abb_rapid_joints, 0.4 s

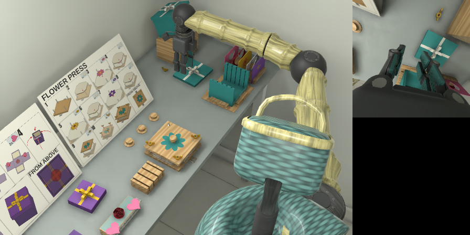R joints 98 47 85 73 95 93 2, 896 -402 923, 0 0 -100, 41 -91 0, 40. Torso joints 535. Base. Camera -290 462 2143, 57 -40 -72, -57 -82 0
MoveAbsJ [97.8,46.9,85.2,72.8,94.7,92.6,1.9], vmax, fine, tool0;
g_MoveTo 39.8;
Set_torso [535.2];
Set_base [0.0,0.0,0.0];

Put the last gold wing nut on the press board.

MoveAbsJ [96.1,32.5,83.7,47.3,91.3,87.6,-8.8], vmax, fine, tool0;
Set_base [0.1,0.0,0.0];
